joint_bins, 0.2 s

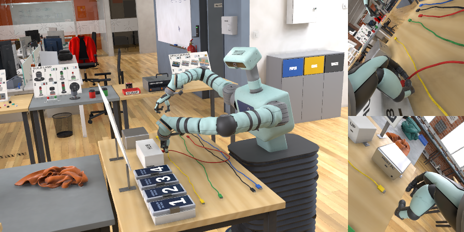R joints 90 103 -65 124 102 -75 71, 501 -330 130, 0 0 -100, 100 0 0, 14, tips 14 21 90, 14 58 91, 5 37 63. L joints 99 43 -79 74 140 -67 -30, 585 17 31, 0 -1 -100, 1 100 -1, 0, tips 15 -31 90, 16 -44 92, 5 -37 56. Torso joints 159. Base. Camera 978 1626 696, -26 -93 -28, -96 28 -5

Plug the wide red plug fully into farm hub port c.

128 128 128 128 128 128 128 46 128 128 128 128 128 128 128 128 128 128 126 129 124 129 126 127 1 128 128 128 128 128 128 128 128 128 128 128 128 128
